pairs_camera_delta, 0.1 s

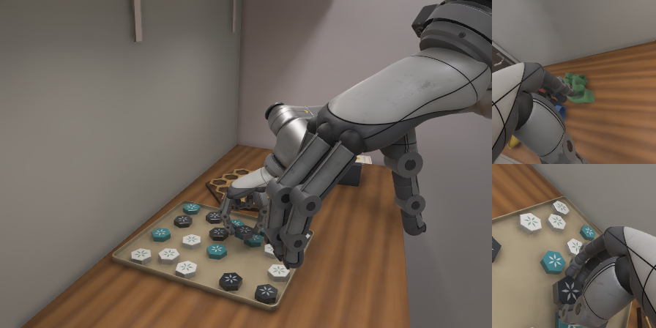R -4 143 899, -5 93 35, -99 -9 11, 37, tips 14 23 134, 26 76 135, 7 76 136, -11 45 64. L 85 51 333, -4 93 36, 95 -8 31, 104, tips 9 10 133, 25 -112 135, 6 -113 135, -11 -113 131. Base. Camera 514, 4 -93 -36

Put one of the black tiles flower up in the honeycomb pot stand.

R: position x=+14 y=-20 z=+51 rotation rx=-0.4 ry=+7.0 rz=+2.6 grip=-15 thumb thumb_x=+1 thumb_y=+8 thumb_z=-1 index index_x=+0 index_y=-3 index_z=-1 middle middle_x=+0 middle_y=-4 middle_z=-1 ring ring_x=+0 ring_y=+1 ring_z=-2 | L: position x=+0 y=+0 z=+0 | base forward=+0 left=+0 turn_left=+0.0
